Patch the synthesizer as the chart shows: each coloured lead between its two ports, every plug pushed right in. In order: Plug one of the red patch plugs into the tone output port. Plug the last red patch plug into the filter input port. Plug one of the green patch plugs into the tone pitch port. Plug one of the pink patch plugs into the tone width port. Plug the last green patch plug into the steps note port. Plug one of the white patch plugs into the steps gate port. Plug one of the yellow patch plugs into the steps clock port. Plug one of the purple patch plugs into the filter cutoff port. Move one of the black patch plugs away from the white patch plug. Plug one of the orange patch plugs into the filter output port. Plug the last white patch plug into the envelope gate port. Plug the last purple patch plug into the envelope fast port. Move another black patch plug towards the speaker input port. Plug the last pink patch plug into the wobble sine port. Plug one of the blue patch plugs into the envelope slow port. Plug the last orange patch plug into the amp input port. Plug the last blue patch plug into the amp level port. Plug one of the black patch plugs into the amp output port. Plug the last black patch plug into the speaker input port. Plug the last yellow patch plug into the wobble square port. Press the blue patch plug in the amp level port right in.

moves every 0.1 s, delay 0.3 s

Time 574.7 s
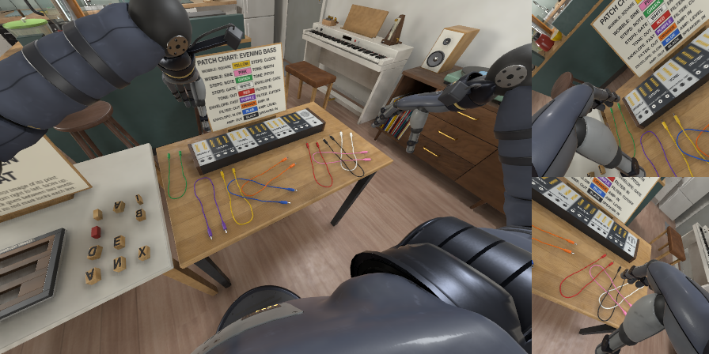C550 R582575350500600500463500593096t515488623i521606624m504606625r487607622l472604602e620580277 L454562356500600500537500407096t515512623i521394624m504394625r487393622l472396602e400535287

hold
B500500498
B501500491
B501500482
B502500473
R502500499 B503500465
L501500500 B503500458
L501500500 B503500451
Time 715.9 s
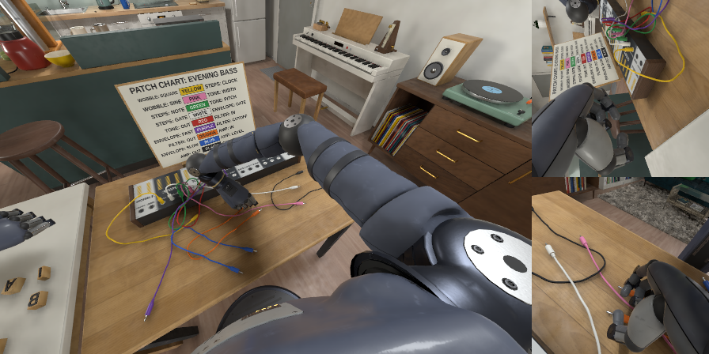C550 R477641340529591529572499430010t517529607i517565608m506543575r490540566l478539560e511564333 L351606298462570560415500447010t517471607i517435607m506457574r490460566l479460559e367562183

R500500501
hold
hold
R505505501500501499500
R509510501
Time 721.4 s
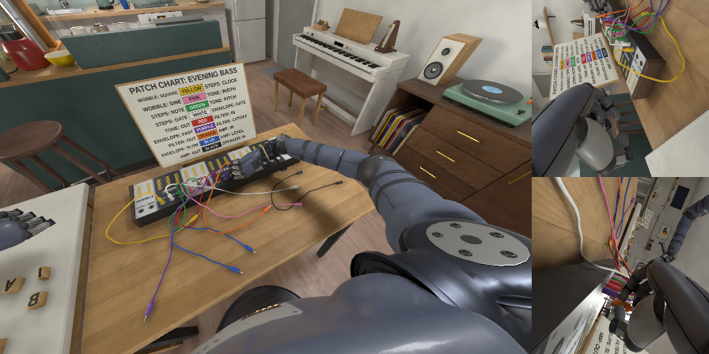C550 R462628366413538530467500406001t518535606i519556608m507546562r490543555l478542551e570589328 L350606298462570560415500447010t517471607i517435607m506457574r490460566l479460559e367562182

R498502500
R499505500
R499505500
R500504500
R500504500
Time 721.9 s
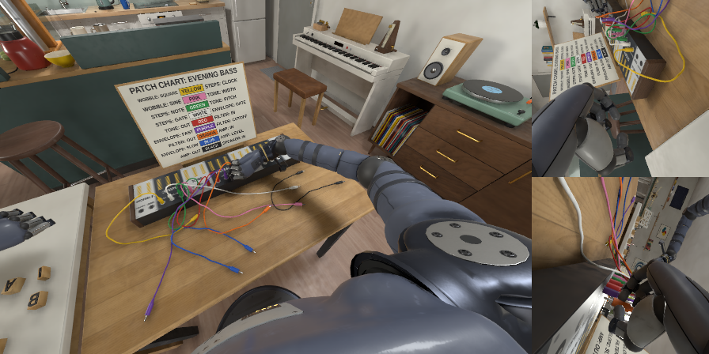C550 R461629366412537530467500406001t519535606i519556608m507546562r490543555l478542551e569590328 L350606298462570560415500447010t517471607i517435607m506457574r490460566l479460559e367562182

R500505500
hold
hold
Rt501510495i502491494
Rt501512494i502489493
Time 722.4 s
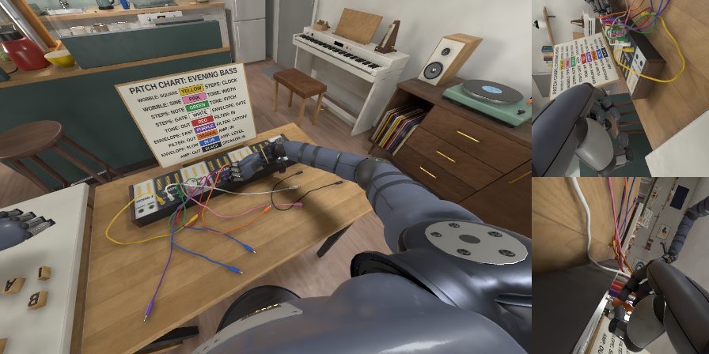C550 R461631366412537530467500406001t518535606i519556608m507546562r490543555l478542551e568591327 L350606298462570560415500447010t517471607i517435607m506457574r490460566l479460559e367562183

Rt502515492i503487491
R501503501t502516491i502485490
R503506502t503518490i500483488
R503508501
R502510502t504517490
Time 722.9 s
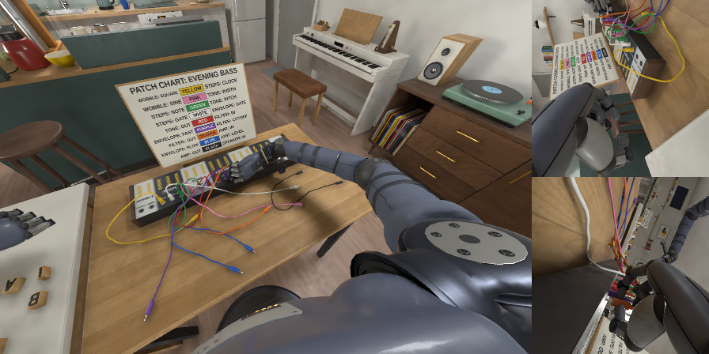C550 R461631366412537531467500406000t517536606i520556608m507546562r490543555l478542551e568591328 L350606298462570560415500447010t517471607i517435607m506457574r490460566l479460559e367562183

R502510503
R503511503
R503511504
R503511505
R502511504
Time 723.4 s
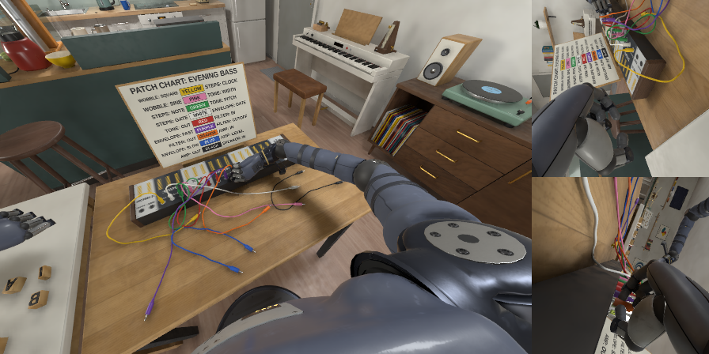C550 R461633367412536530467500405000t517536605i519556608m507546562r490543555l478542551e567592328 L350606298462570560415500447010t517471607i517435607m506457574r490460566l479460559e367562183

R501509503
R501509502
R501510502
R502511502
hold
